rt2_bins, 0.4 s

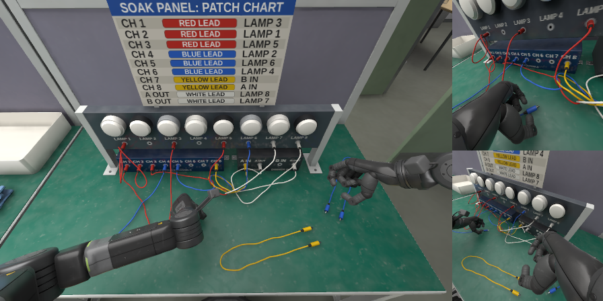R 350 -278 1028, -20 46 -86, 95 31 -6, 12, tips 17 28 107, 17 67 108, 6 43 74, -10 40 66, -22 39 60. L 410 96 828, 28 -29 -91, -72 -69 0, 13, tips 17 -27 106, 17 -67 108, 6 -43 74, -10 -40 66, -21 -39 60. Base. Head 0 47. Camera 70 -2 1485, 68 0 -73, 0 -100 0

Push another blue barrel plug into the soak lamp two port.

0 128 128 128 128 128 128 222 128 128 128 128 128 128 128 128 128 128 128 128 128 128 128 132 132 106 128 128 128 221 128 128 128 128 128 128 128 128 128 128 128 128 128 128 128 128 128 128 128 128
